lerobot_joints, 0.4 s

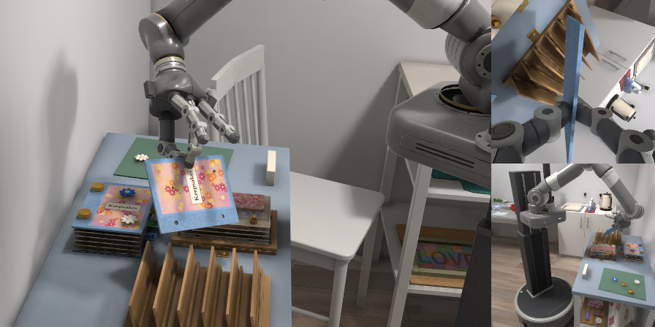R joints -41 51 -16 87 26 101 158, 420 432 207, -64 46 -62, -70 -1 71, 0, tips 0 -12 175, 30 107 171, 0 8 177, -30 95 176. Torso joints 830. Base. Camera -428 1441 866, 51 -73 -45, -79 -60 7
{"j1.pos": -41.1, "j2.pos": 50.6, "j3.pos": -16.5, "j4.pos": 87.5, "j5.pos": 26.0, "j6.pos": 100.6, "j7.pos": 158.4, "grip.pos": 0, "thumb_x.pos": 0.0, "thumb_y.pos": -12.0, "thumb_z.pos": 174.7, "index_x.pos": 30.3, "index_y.pos": 107.4, "index_z.pos": 170.7, "middle_x.pos": 0.0, "middle_y.pos": 8.1, "middle_z.pos": 177.4, "ring_x.pos": -30.3, "ring_y.pos": 95.1, "ring_z.pos": 175.5, "t1.pos": 830.4, "forward.pos": 0.0, "left.pos": 0.0, "turn_left.pos": 0.0}

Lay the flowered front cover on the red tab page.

{"j1.pos": -31.0, "j2.pos": 51.0, "j3.pos": -16.6, "j4.pos": 98.5, "j5.pos": 31.7, "j6.pos": 105.5, "j7.pos": 154.5, "grip.pos": 0, "thumb_x.pos": 0.0, "thumb_y.pos": 13.0, "thumb_z.pos": 160.5, "index_x.pos": 30.3, "index_y.pos": 108.1, "index_z.pos": 169.7, "middle_x.pos": 0.0, "middle_y.pos": -31.9, "middle_z.pos": 150.8, "ring_x.pos": -30.3, "ring_y.pos": 95.2, "ring_z.pos": 175.5, "t1.pos": 830.4, "forward.pos": 0.2, "left.pos": 0.0, "turn_left.pos": 0.0}
